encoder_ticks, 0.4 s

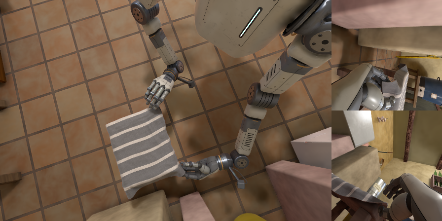R joints 11 27 -87 76 -110 -92 125, 362 -62 311, 99 7 -13, 12 15 98, 27, tips 15 26 125, 21 69 125, 4 67 126, -13 68 121, -28 69 109. L joints 9 7 24 54 95 -65 23, 486 172 277, 38 -87 32, -75 -8 66, 27, tips 15 -25 124, 21 -66 126, 4 -68 125, -12 -69 122, -28 -70 109. Torso joints 60. Camera 431 51 977, -12 -10 -99, -60 80 -1
2173,2353,1062,2911,794,996,3471,27,15,26,125,21,69,125,4,67,126,-13,68,121,-28,69,109,2154,2126,2322,2662,3129,1304,2308,27,15,-25,124,21,-66,126,4,-68,125,-12,-69,122,-28,-70,109,60

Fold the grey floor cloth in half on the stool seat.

2173,2353,1062,2911,794,996,3471,14,15,33,125,21,63,125,4,57,126,-13,60,121,-28,62,109,2154,2126,2322,2662,3129,1304,2308,12,15,-32,125,21,-56,126,4,-60,125,-12,-61,122,-28,-62,109,60
